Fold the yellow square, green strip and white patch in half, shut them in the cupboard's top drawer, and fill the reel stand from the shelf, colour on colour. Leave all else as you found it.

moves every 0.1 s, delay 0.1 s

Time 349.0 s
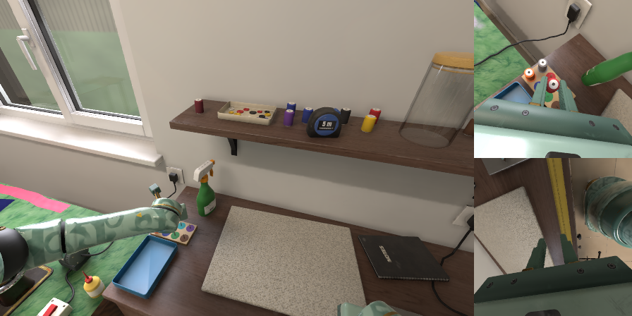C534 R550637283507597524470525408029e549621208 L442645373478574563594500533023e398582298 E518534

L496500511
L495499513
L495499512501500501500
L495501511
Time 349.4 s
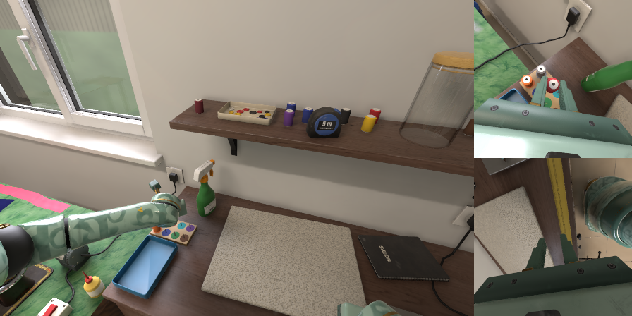C534 R550637283507597524470525408029e549621208 L441645378478574563594500533023e399582299 E518534

L496502510
L498506506
L499510502
L500510500
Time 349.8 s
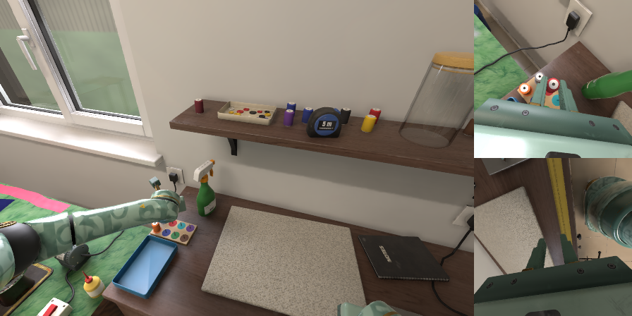C534 R550637283507597524470525408029e549621208 L439647382477574564594500533023e401582301 E518534

L500507499
hold
L500501500
L500500500
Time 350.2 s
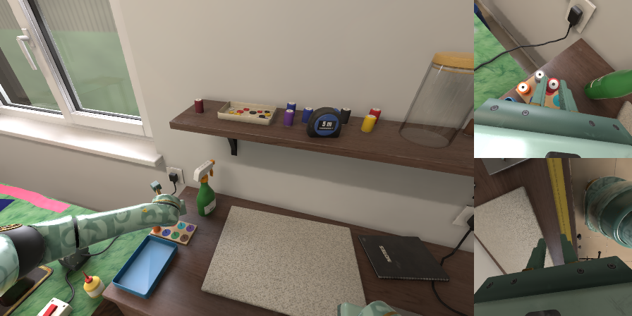C534 R550637283507597524470525408029e549621208 L439650382477574564594500533023e402583300 E518534

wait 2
L500500499
L500501499
L500502500500501499500
L500503500
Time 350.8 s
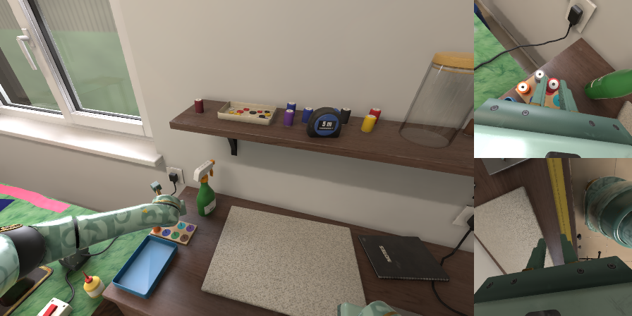C534 R550637283507597524470525408029e549621208 L439651382477574564594500533023e402584300 E518534

L500504499
L500504499
L500504500
L500504500
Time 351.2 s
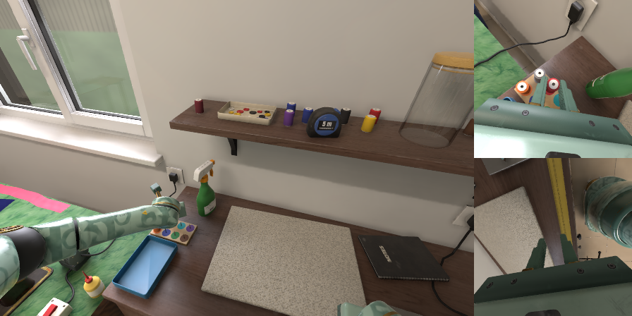C534 R550637283507597524470525408029e549621208 L439653382478574564594499533023e403584300 E518534

L500503499
L500503499
L500504500
L500504500
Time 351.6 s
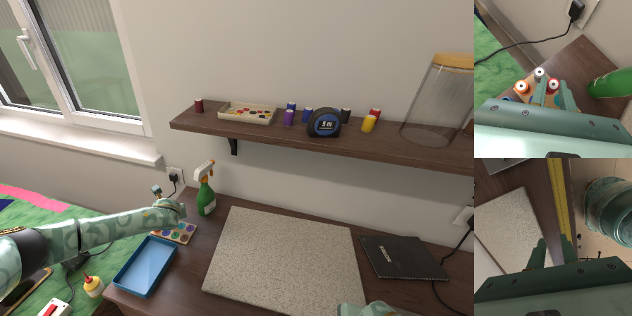C534 R550637283507597524470525408029e549621208 L439655382478574564595499533023e403585300 E518534

L500503500
L500503499
L500503499
hold
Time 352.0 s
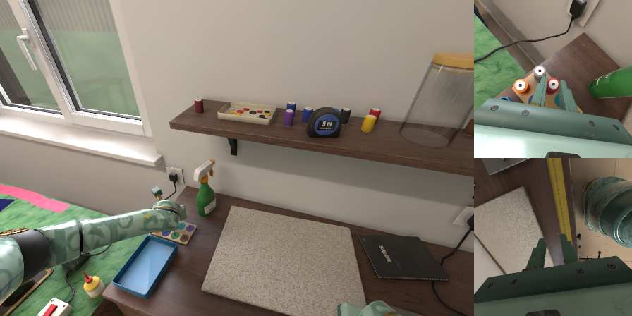C534 R550637283507597524470525408029e549621208 L439656382478574564594499533023e404585300 E518534

L500500500
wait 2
L500500500500500500510
L500500500500500500508
hold
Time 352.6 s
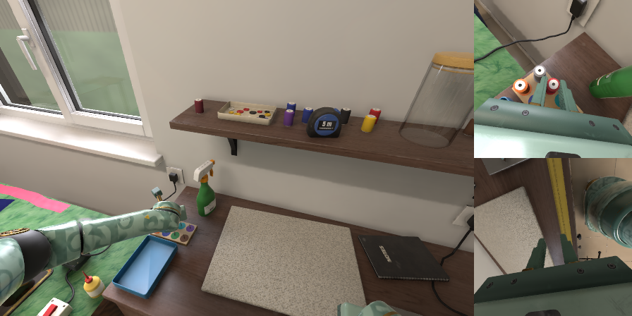C534 R550637283507597524470525408029e549621208 L439657382478574564595499533024e404586300 E518534

hold
hold
hold
L501498499
L501495498
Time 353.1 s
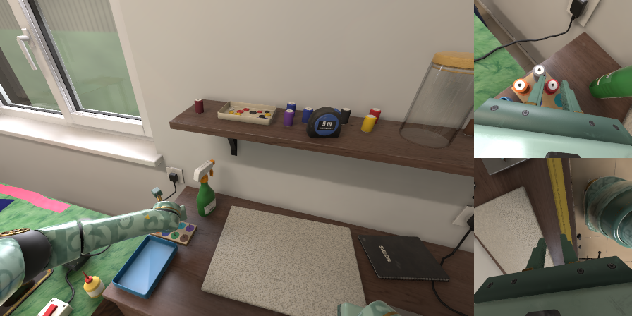C534 R550637283507597524470525408029e549621208 L439657382478574564595499533031e404586300 E518534

L501491496
L502486493
L503482490500500500503
L504478488
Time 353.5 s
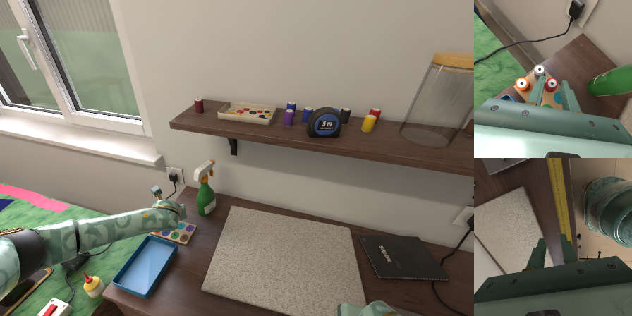C534 R550637283507597524470525408029e549621208 L440653380478574564595499533031e402584299 E518534

L504476488
L503484492
L501494497
hold
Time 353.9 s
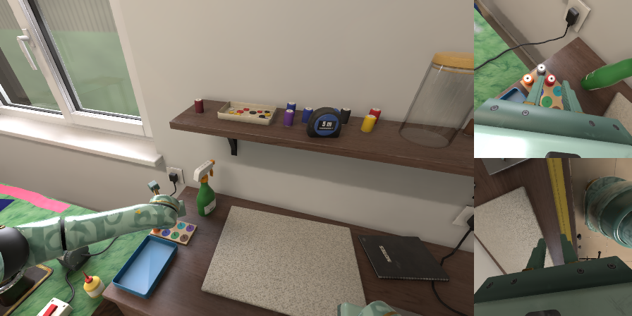C534 R550637283507597524470525408029e549621208 L441644376479574564595499532034e398582298 E518534

hold
L502497498
L504492496500501500500
L507486493500503500500
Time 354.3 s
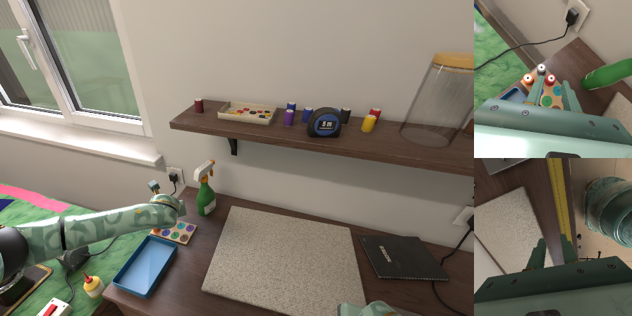C534 R550637283507597524470525408029e549621208 L441644375478574564595500532034e398581298 E518534

L510480490500504500500
L513474488500505500500
L515472487499506500500
L515471486499507501500
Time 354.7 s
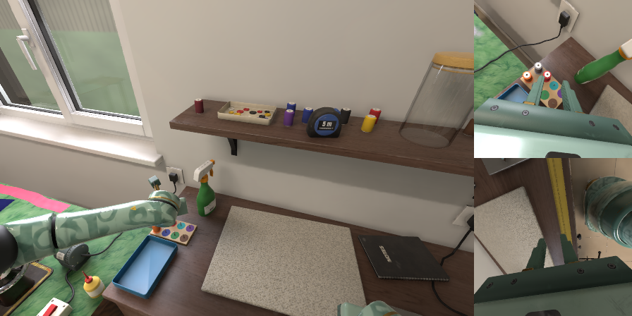C534 R550637283507597524470525408029e549621208 L446635371482574565596499527034e395579298 E518534

L515471485499507501500
L515470486500506500500
L515470486500506500500
L516471485499506500500
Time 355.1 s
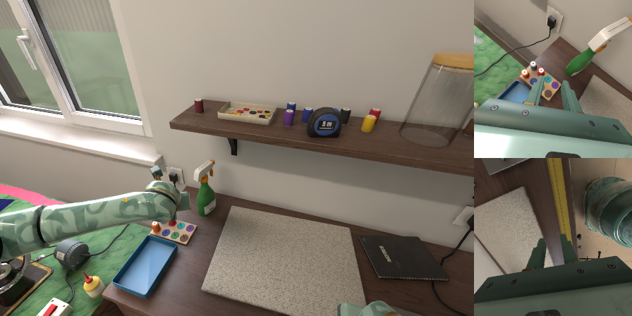C534 R550637283507597524470525408029e549621208 L452623365489574566599500517034e393575298 E518534

L516470486499506500500
L517470488500507500500
L518470490500507500500
L520471491499507500500e507490511
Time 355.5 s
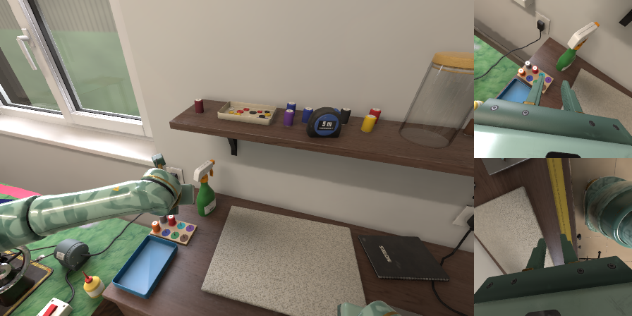C534 R550637283507597524470525408029e549621208 L459610359495574567600500507034e392571300 E518534

L521471493499507500500
L521471494500507500500
L521471495500507500500
L521470495500507500500
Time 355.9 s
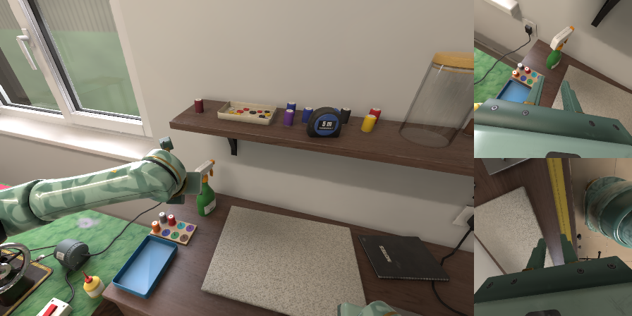C534 R550637283507597524470525408029e549621208 L467597356502574567600500496034e396568304 E518534

L522470494500507500500
L522470494500507500500
L522471495500507500500
L522471495500506500500
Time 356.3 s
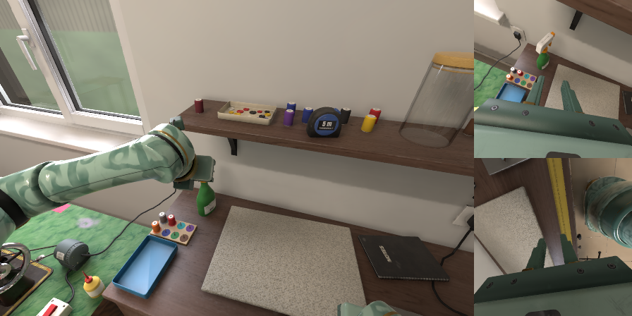C534 R550637283507597524470525408029e549621208 L477584353509574566599501485034e402563310 E518534

L522471494499506500500
L522470494500507499500
L521470494500507499500
L521470494500507500500
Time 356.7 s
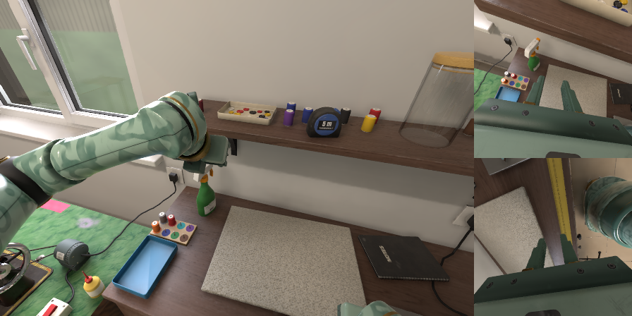C534 R550637283507597524470525408029e549621208 L486571351516574565597501476034e410557316 E518534

L522471495500508500500
L524472499500508500500
L524473502500508500500
L525475504500508499500
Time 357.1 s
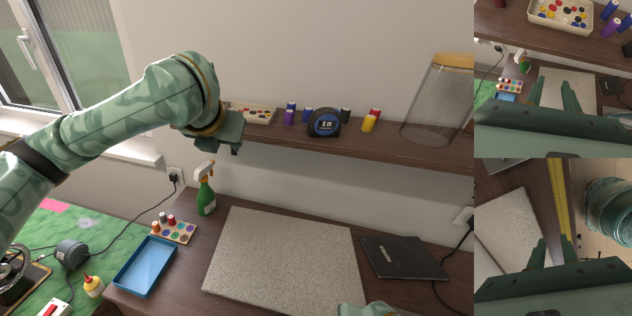C534 R550637283507597524470525408029e549621208 L496559349523575562594501465034e418549320 E518534

L526476506500508499500
L527477508500509500500e528497506
L527477509501509500500e528497505
L526481511501507499500
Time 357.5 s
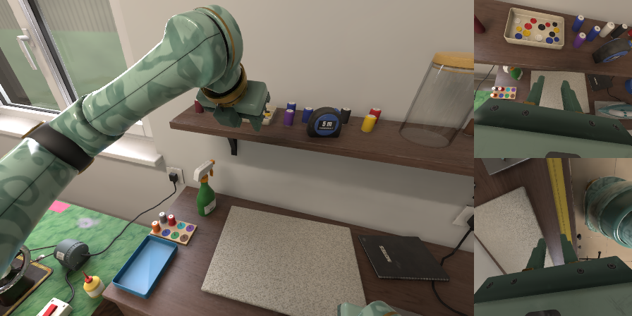C534 R550637283507597524470525408029e549621208 L507548352531575559588501453034e429545323 E518534

L525484514501505499503
L524489519501504500500
L523495523
L521501525
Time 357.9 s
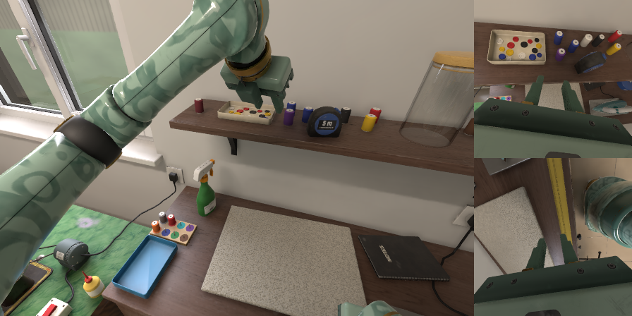C534 R550636283507597524470525408029e550621208 L518541358536575556584501445037e441543324 E518534

L519504526501500499503
L516508523
L513510518
L508510512
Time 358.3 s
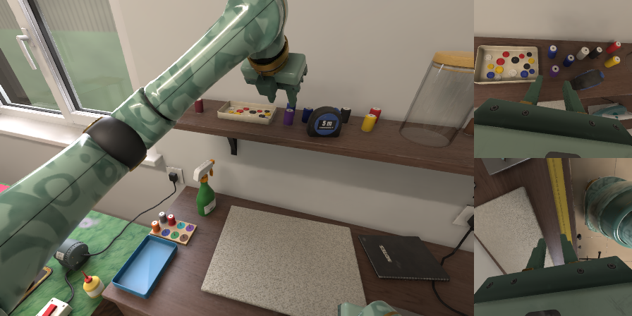C534 R550636283507597524470525408029e549621208 L527543369536575555583500445040e451544323 E518534

L504508506
hold
hold
L499500500
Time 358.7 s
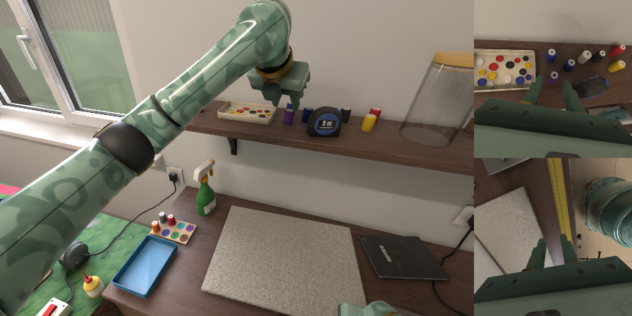C534 R550636283507597524470525408029e549621208 L530546372537575556583500445040e453546323 E518534

hold
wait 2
L502503502
L503506504
L505509506
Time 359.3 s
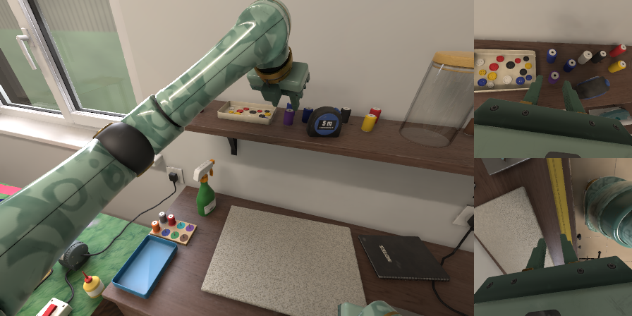C534 R550636283507597524470525408029e549621208 L530547373537574556583500445040e453546323 E518534

L506510507
L506511507
L505510506
L505509506500501500500
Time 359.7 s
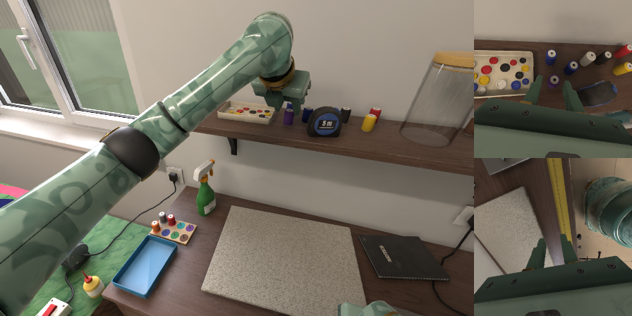C534 R550636283507597524470525408029e549621208 L532551376537575556583500445040e455548322 E518534

L504507505
hold
L500500500
hold
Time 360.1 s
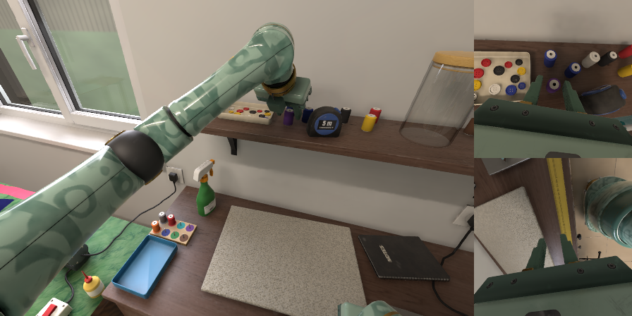C534 R550636283507597524470525408029e549621208 L534554378537575555583500444040e456549322 E518534

hold
L500500500500500500493
hold
L500500499500500500493
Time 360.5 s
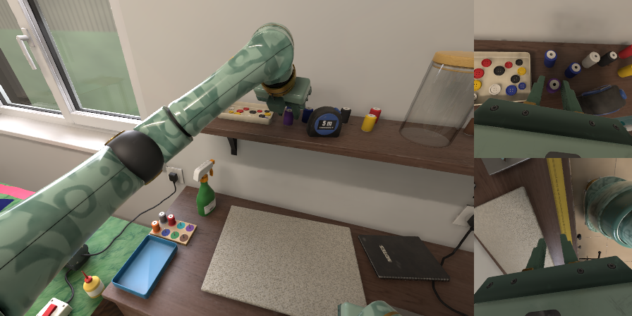C534 R550636283507597524470525408029e549621208 L534554378537575555583500444033e456550322 E518534

L500499499
L500499499500500500493
hold
L500500500500500500493
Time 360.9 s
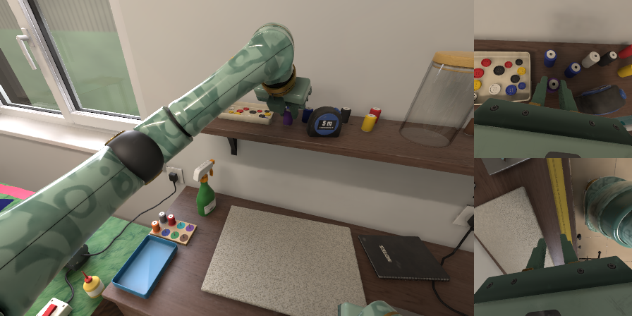C534 R550636283507597524470525408029e549621208 L534554378537575555583500444023e456550322 E518534

hold
hold
L500499499500500500504
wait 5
L500496500
L500492499
L499487498
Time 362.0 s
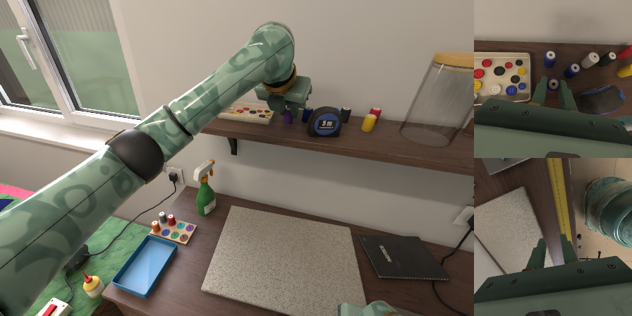C534 R550636283507597524470525408029e549621208 L534553378537575555583500444023e456549322 E518534

L497484496
L494485490500499500500
L491488484
L488493478
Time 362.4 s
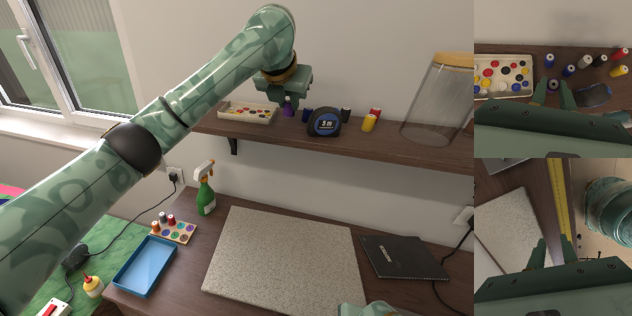C534 R550636283507597524470525408029e549621208 L532547375537574556583500445023e456546322 E518534

L485498475499499500500e484508501
L483501474e483507501
L483502474499498500500
L482505476499497501500
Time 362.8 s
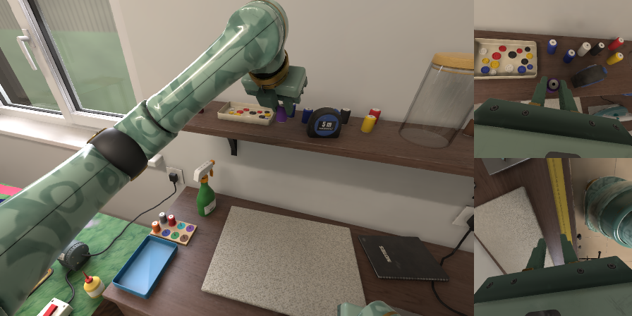C534 R550637283507597524470525408029e549621208 L526547365536574557584500446023e449549323 E518534

L480508478499496501500
L479509479499495500500
L478510480499494500500
L478512481499494501500
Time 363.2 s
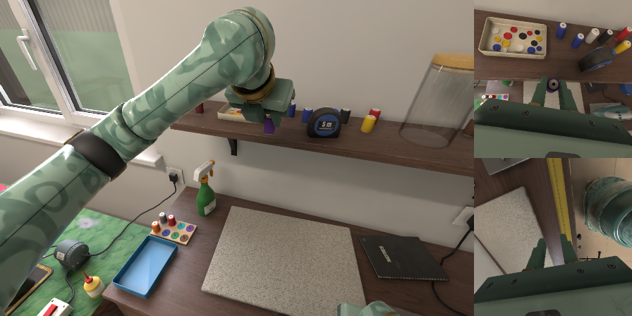C534 R550637283507597524470525408029e549621208 L517550355533574559588500452023e440549324 E518534

L479513483499494501500
L479516488499494500500
L480519493500493500500
L481523498500492501500
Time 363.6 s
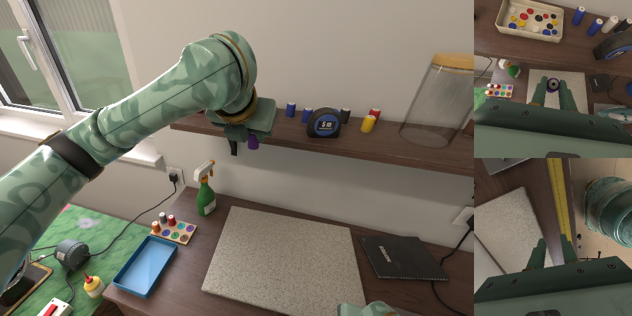C534 R550637283507597524470525408029e549621208 L508556349527574561592499460023e430549323 E518534

L481525501499492501500
L482526502499493500500
L482525503500493500500
L482525503500492500500e488517494
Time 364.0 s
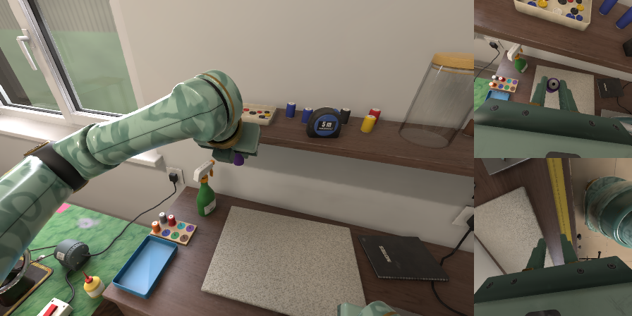C534 R550637283507597524470525408029e549621208 L500567350520575564595500470023e423554321 E518534

L482526503500492501500
L482525502500493501500
L482525503500492500500
L482525503500492500500
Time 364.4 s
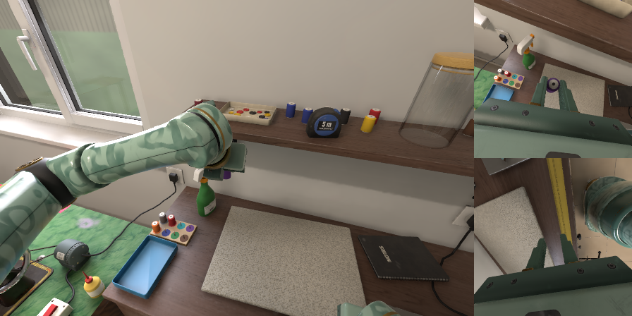C534 R550637283507597524470525408029e549621208 L492578351512575565598500482023e418560318 E518534

L482525502500493500500
L482525502500493500500
L482525503500492500500
L482525503500492501500
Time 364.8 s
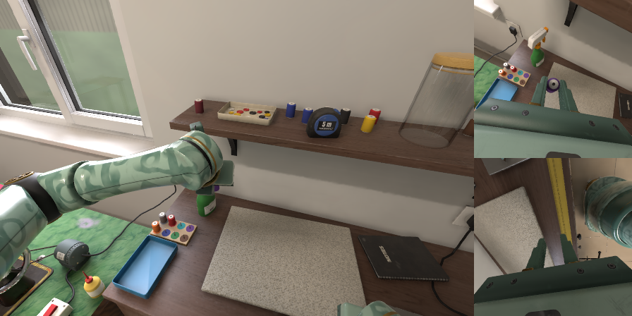C534 R550637283507597524470525408029e549621208 L484589353505575566600500493023e412566315 E518534

L482525503500493501500
L483526503501493500500
L483526504501493500500
L485525505500493500500
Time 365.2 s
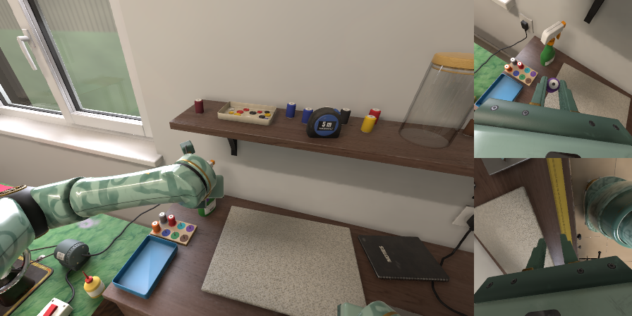C534 R550637283507597524470525408029e549621208 L477601354497574567600500504023e407570311 E518534

L487526508500494500500
L488526509500494500500
L488526509500494500500
L488526508500494500500
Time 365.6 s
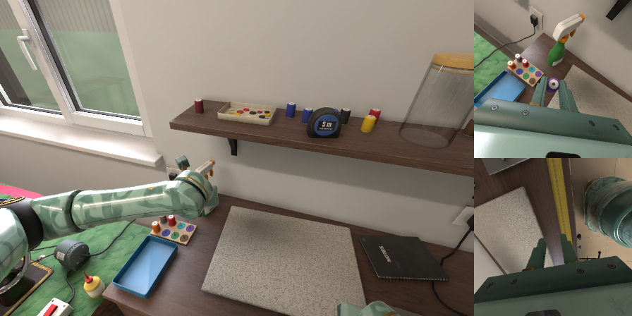C534 R550637283507597524470525408029e549621208 L471612358490575566599500514023e405574308 E518534

L488526508500494500500
L488526509501494500500
L488526509501495500500
L488526508500495500500
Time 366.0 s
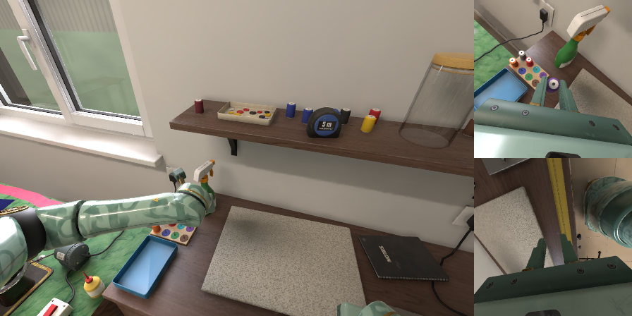C534 R550637283507597524470525408029e549621208 L466624362484574565597500523023e405578306 E518534

L488526508500494500500
L489527508500495500500
L491527506500496500500
L494524504500497500500
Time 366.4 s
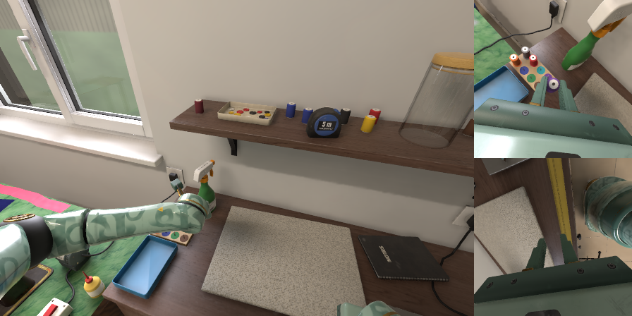C534 R550637283507597524470525408029e549621208 L461636366479575563595500531023e406581304 E518534

L497521502
L499515500
L500509499
L500504499
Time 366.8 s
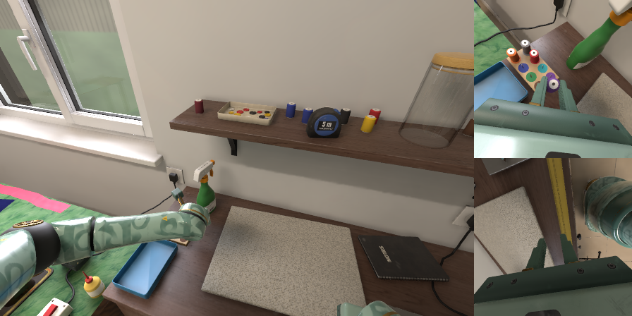C534 R550637283507597524470525408029e549621208 L460645366478575563594500533023e408584303 E518534

hold
hold
hold
L499499502
L498499505
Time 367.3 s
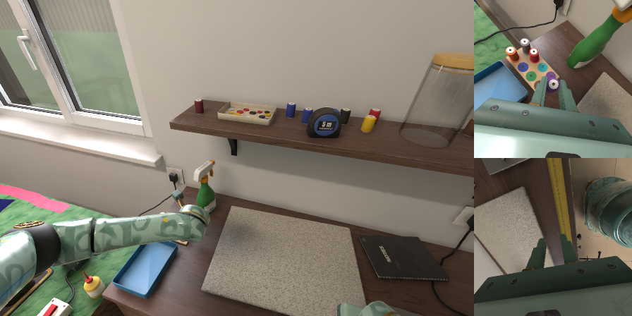C534 R550637283507597524470525408029e549621208 L460645366478575563594500533023e408585303 E518534

L497500508
L496500510
L496499511
L496499511
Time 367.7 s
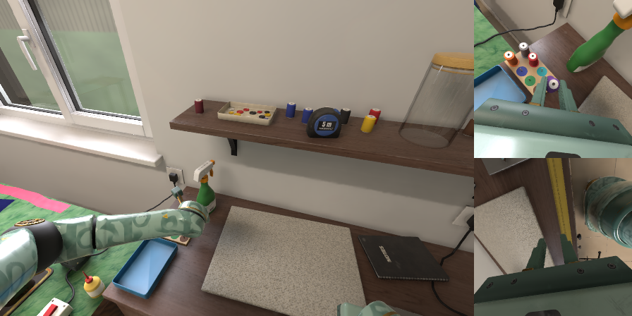C534 R550637283507597524470525408029e549621208 L458646370478575563594500533023e409584304 E518534

L496500511
L496500510501500499500
L496502508
L497504506500500500500
